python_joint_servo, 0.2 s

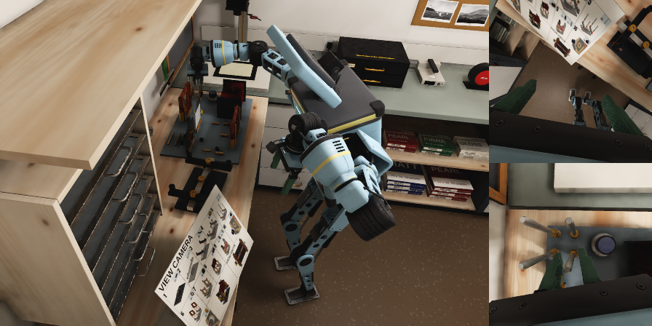R joints 118 70 -111 60 77 -82 87, 463 -720 131, -4 -37 -93, -100 9 0, 28. L joints 143 68 -83 132 115 -104 67, 317 289 353, 26 0 -97, 0 -100 0, 110. Torso joints 478. Base. Camera 629 1066 1175, -18 -71 -68, -98 21 3
right.servo_j([2.061, 1.213, -1.939, 1.040, 1.338, -1.423, 1.521])
right.gripper.move(0.028)
left.servo_j([2.504, 1.195, -1.444, 2.306, 2.009, -1.822, 1.176])
left.gripper.move(0.110)
torso.move(0.478)
base.move(0.000, 0.000, 0.000)

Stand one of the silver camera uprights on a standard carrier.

right.servo_j([2.019, 1.211, -1.937, 1.036, 1.344, -1.386, 1.532])
